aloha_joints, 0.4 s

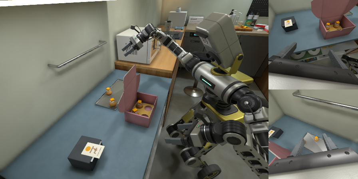R joints 141 61 -107 103 -99 75 36, 524 -324 357, 80 -8 -59, 1 -99 15, 62. L joints 27 59 1 127 -93 77 -20, 428 220 175, 55 -59 -59, -81 -54 -22, 110. Torso joints 239. Base. Camera 674 509 651, -20 -79 -58, -97 26 -2
[0.467, 1.023, 0.017, 2.225, -1.619, 1.344, -0.343, 1.00, 2.469, 1.073, -1.875, 1.789, -1.728, 1.300, 0.626, 0.57, 0.239, 0.000, 0.000, 0.000]

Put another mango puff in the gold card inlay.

[0.468, 1.024, 0.016, 2.225, -1.620, 1.344, -0.341, 1.00, 2.336, 1.253, -1.846, 1.765, -1.497, 1.113, 0.210, 0.57, 0.239, 0.000, 0.000, 0.000]
